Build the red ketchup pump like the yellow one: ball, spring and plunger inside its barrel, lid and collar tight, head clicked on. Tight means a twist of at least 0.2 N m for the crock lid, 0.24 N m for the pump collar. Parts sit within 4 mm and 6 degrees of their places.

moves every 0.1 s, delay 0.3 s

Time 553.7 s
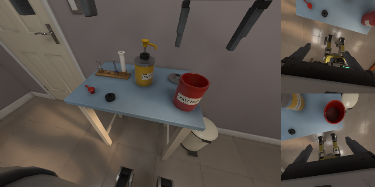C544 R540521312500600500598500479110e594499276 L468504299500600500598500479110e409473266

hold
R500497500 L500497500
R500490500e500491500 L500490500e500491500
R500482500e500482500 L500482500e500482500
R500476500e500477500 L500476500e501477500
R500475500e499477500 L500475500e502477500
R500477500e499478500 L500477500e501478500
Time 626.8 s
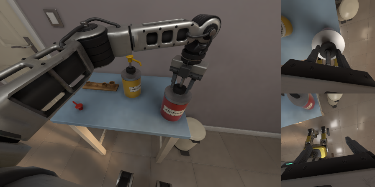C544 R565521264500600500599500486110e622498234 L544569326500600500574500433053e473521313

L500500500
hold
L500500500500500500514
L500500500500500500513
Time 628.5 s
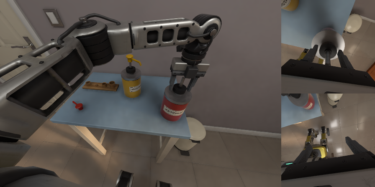C544 R565521264500600500599500486110e622498234 L544569326500600500600500501066e473519312

L500500501500445500500
L501500500500446500500
L500500500500446500500
L500500500500446500500
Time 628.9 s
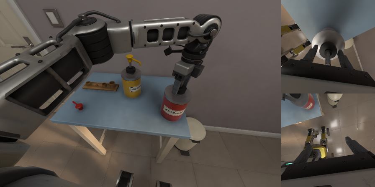C544 R565521264500600500599500486110e622498234 L544569326500600500568500573066e473518312

L500500500501446500500
L500500501501446500500
L500500501500446500500
L499500500500445500500
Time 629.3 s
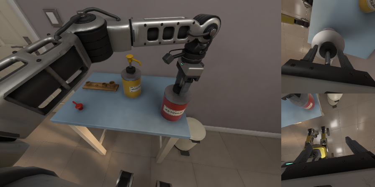C544 R565521264500600500599500486110e622498234 L544569326500600499495501600066e473516312

L499500500500445500500
L500499500500446500500e501492498
L500499500500446500500
L500500500500446500500
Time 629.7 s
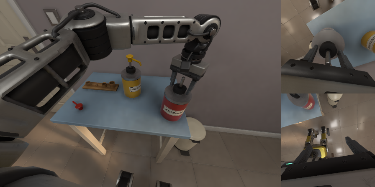C544 R565521264500600500599500486110e622498234 L544569326500600500424500565066e473514311

L500500500500446500500
L499500500500446500500
L499500499500446500500
L500500500500445500500
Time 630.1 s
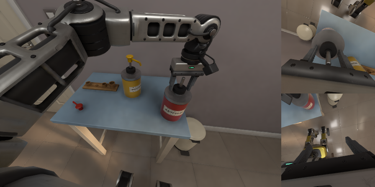C544 R565521264500600500599500486110e622498234 L544569326500600500400500490066e473512311

L500500499500445500500
L500500499500450500500
L500500500500469500500
L500500500500488500500
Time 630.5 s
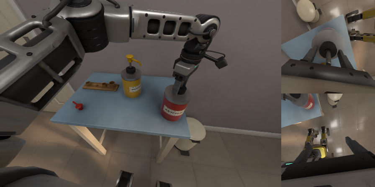C544 R565521264500600500599500486110e622498234 L544569326500600500439500421066e473509310

L500500500
hold
L500500500500501500473
hold
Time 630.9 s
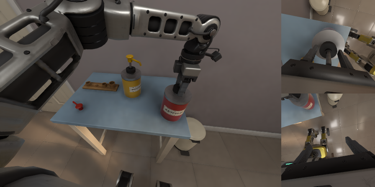C544 R565521264500600500599500486110e622498234 L543569326500600500483500401066e474507309

hold
hold
hold
hold
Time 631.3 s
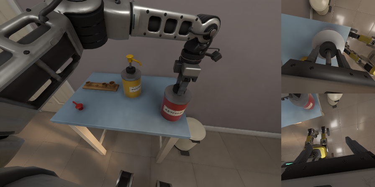C544 R565521264500600500599500486110e622498234 L543569326500600500482501402053e474507309

L500500500500522500500
L500500500500545500500
L500500500500554500500
L500500500500554500500
L500500500500554500500
L500500500500554500500
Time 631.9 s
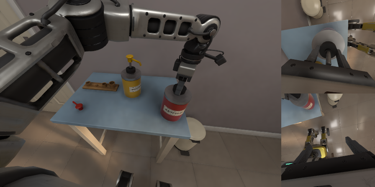C544 R565521264500600500599500486110e622498233 L543569326500600500444501417053e473508309

L500500500500555501500
L500500500500555500500
L500500500500554500500
L500500500500554501500
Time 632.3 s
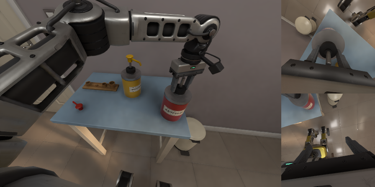C544 R565521264500600500599500486110e622498234 L544569326500600500401500483053e473512311

L500500500500554500500
L500500500500555500500
L500500500500555500500
L500500500500554500500
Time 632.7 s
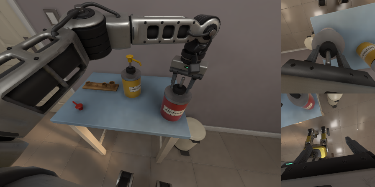C544 R565521264500600500599500486110e622498234 L544569326500600500420500560053e473514311

L500500500500554500500
L500500500500554500500
L500500500500555500500
L500500500500555500500
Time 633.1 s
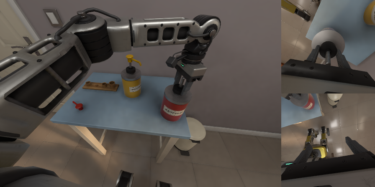C544 R565521264500600500599500486110e622498234 L544569326500600500488500599053e473517312

L500500500500554500500
L500500500500554500500
L500500500500555500500
L500500500500555500500
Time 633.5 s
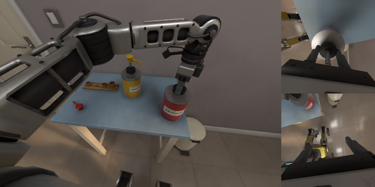C544 R565521264500600500599500486110e622498234 L544569326500600500564500577053e473518312

L500500500500554500500
L500500500500554500500
L500500500500555500500
L500500500500555500500
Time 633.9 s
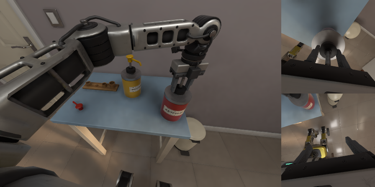C544 R565521264500600500599500486110e622498234 L544569326500600500600500507053e473520313

L500500500500554500500
L500500500499550500500
L500500500499532500500
L500500500500512500500
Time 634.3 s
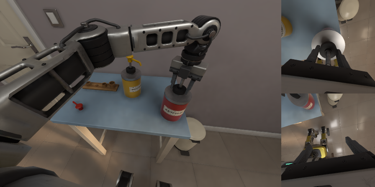C544 R565521264500600500599500486110e622498234 L544569326500600500574500433053e473521313

hold
hold
L500500500500500500514
L500500500500500500512
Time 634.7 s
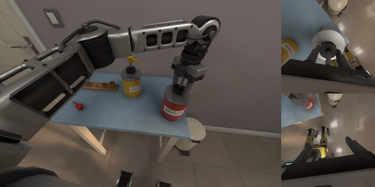C544 R565521264500600500599500486110e622498234 L543569326500600500543500410053e473522313

hold
hold
L500500500500488500500
L500500500500467500500
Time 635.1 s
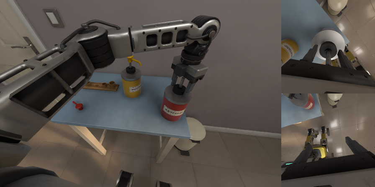C544 R565521264500600500599500486110e622498234 L543569326500600500543500410065e473522313

L501500500500452500500
L501500500500447500500e501495499
L500500500500447500500
L500500500500447500500
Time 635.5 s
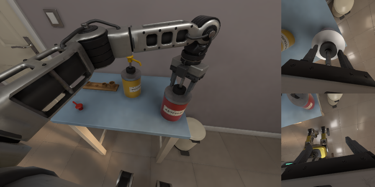C544 R565521264500600500599500486110e622498234 L543569326500600500569500428065e473522313

L500500500500447499500
L501500500500446500500
L500500500500446500500
L500500500500447500500
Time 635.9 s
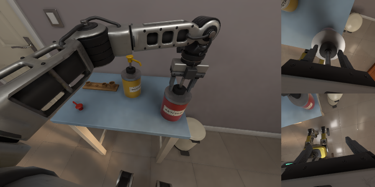C544 R565521264500600500599500486110e622498234 L544570326500600500600500498065e473520313

L500500501500459500500
L500500500500480500500
hold
hold
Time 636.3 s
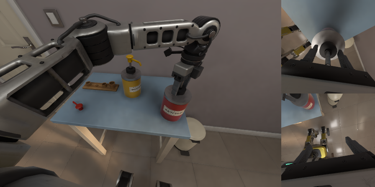C544 R565521264500600500599500486110e622498234 L544570326500600500572500569065e473519312

L500500501500500500500
hold
hold
L500500499500500500474
hold
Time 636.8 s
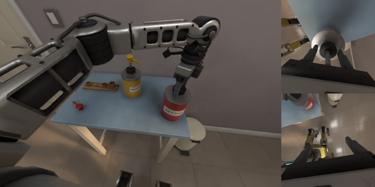C544 R565521264500600500599500486110e622498234 L544570326500600500565500576065e473519312

hold
hold
hold
hold
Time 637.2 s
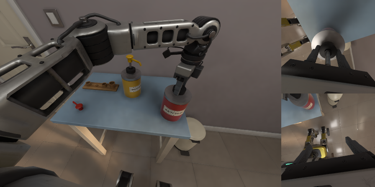C544 R565521264500600500599500486110e622498233 L544570326500600500565500576053e473519312

L500501500500508500500
L500503500500517500500
L500504500500528500500
L500504500500536500500
L500504500500541500500
L500504500500542500500
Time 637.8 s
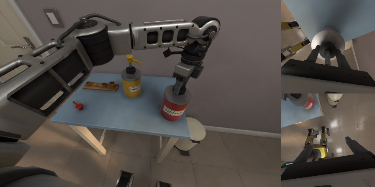C544 R565521264500600500599500486110e622498234 L544570326500600500574500568053e473519312

L500504500500541500500
L500504500500541500500
L500504500500539500500
L500504500500536500500
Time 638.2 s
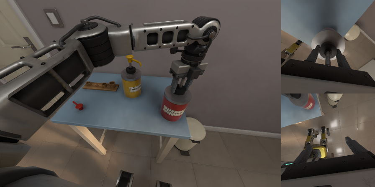C544 R565521264500600500599500486110e622498234 L544570326500600500598500517053e473520313

L500503500500530500500
L500503500500524500500
L500503500500520500500
L500503500499517500500
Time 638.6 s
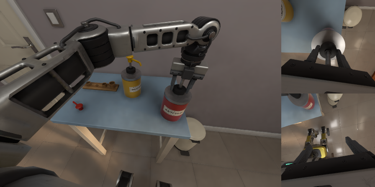C544 R565521264500600500599500486110e622499234 L544570326500600500592500462053e473521313

L500503500499514500500
L500503500500511500500
L500503499500510500500
L500503499500508501500
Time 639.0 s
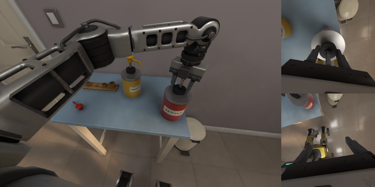C544 R565521264500600500599500486110e622498234 L544570326500600500577500437052e473521313

L500503499500506501500
hold
hold
L500501499500502500515
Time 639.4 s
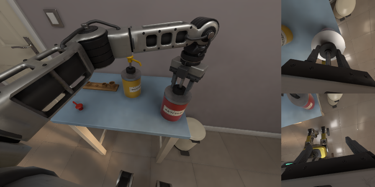C544 R565521264500600500599500486110e622498234 L544570326500600500569500428052e473522313

L500499499500502500514
hold
hold
hold
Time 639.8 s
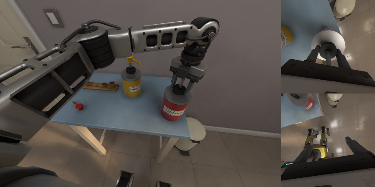C544 R565521264500600500599500486110e622498234 L544570326500600500568500427067e473522313

hold
hold
L500488500
L500475500
L500461500
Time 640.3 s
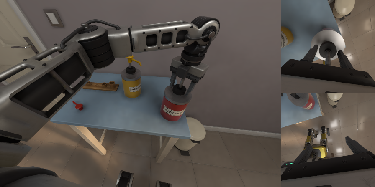C544 R565521264500600500599500486110e622498234 L544570326500600500567500426066e473522313

L497455500
L481463501500495500500
L463477502500490500500
L451491504500487500500
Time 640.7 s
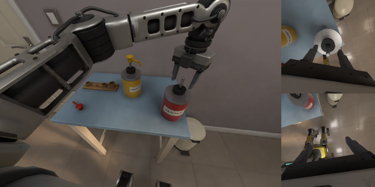C544 R565521264500600500599500486110e622498234 L544557326500600500567500426066e474517312

L447500503499486501500e448497508
L447506502499485501500e445492502
L446509502499483501500e446495499
L446510502499481500500e447502497
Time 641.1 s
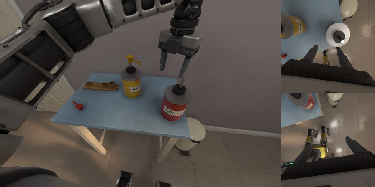C544 R565521264500600500599500486110e622498233 L528549327500600500577500436066e461511314

L447511503499480500500e448506494
L447513503499479501500
L447513503499477501500
L448514502499476501500
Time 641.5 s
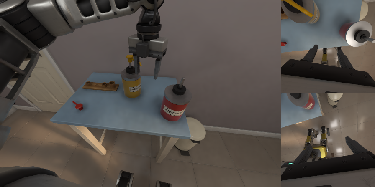C544 R565521264500600500599500486110e622498233 L504552328500600500591499458066e438510314

L448515502499475500500
L449515502500475500500
L449516503500474501500
L450518503499474501500e462510472
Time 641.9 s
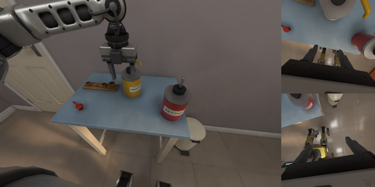C544 R565521264500600500599500486110e622499233 L482558329500600499600500492066e416514309

L450519503499475500500
L450519502499477500500
L450521502499478500500
L452523503500479500500
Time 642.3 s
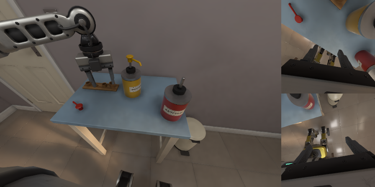C544 R565521264500600500599500486110e622498233 L460566330501600498595500530066e398520298

L453525503500481501500
L454527502500483501500
L456530502500484500500
L460534502500485500500
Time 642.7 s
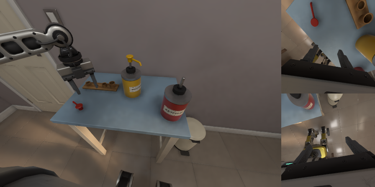C544 R565521264500600500599500486110e622498234 L439575331502600498580499559066e386526285

L465537502500487500500
L476536501500489500500
L488531500500492500500
L496519500
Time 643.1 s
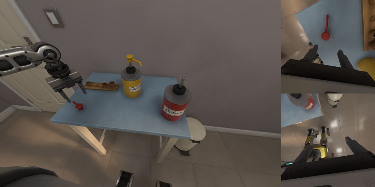C544 R565521264500600500599500486110e622498234 L422587332503600498566500575066e380531274

L499507501
hold
hold
hold
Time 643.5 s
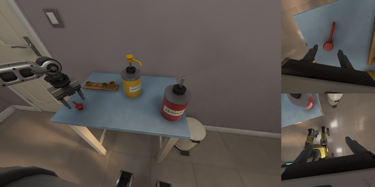C544 R565521264500600500599500486110e622498233 L415600332503600498557500582066e379532271

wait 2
L500508499
L500516499
L500520500
L500519500
L500513500
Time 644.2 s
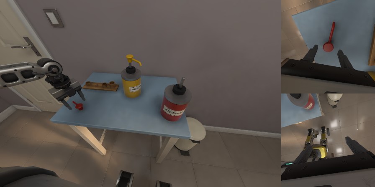C544 R565521264500600500599500486110e622498234 L415602332503600498557500582066e379533272

L500505500
L500501500
hold
hold
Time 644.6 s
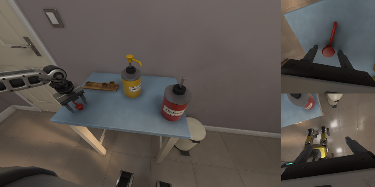C544 R565521264500600500599500486110e622498234 L415609332503600498557500582066e379534273

hold
hold
L500500500500499500460
L500500500500499500460
L500500500500500500474
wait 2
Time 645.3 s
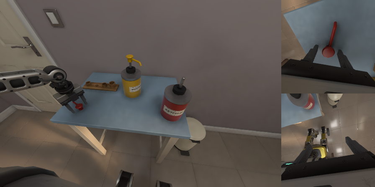C544 R565521264500600500599500486110e622498234 L415609332503600498557500582049e379534273

hold
L502488500500498500500
L504475500500495500500
L511462500500491500500
L519455499500488500500
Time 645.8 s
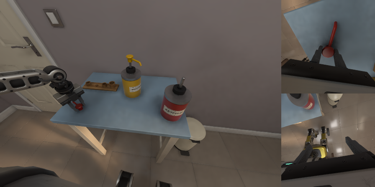C544 R565521264500600500599500486110e622498234 L415608332503600498556500583037e379534273

L527455499500486501500
L534458498500484501500
Re500500500 L539462498500483500500e511488522
L542465498499482500500
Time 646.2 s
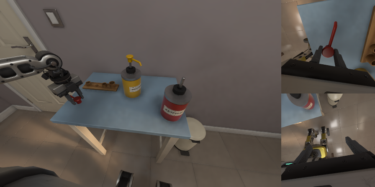C544 R565521264500600500599500486110e622498234 L421591332503600499544499590037e379532272

L544467498499480500500
L546470498500478500500
L547473498500476500500
L548475498500475500500
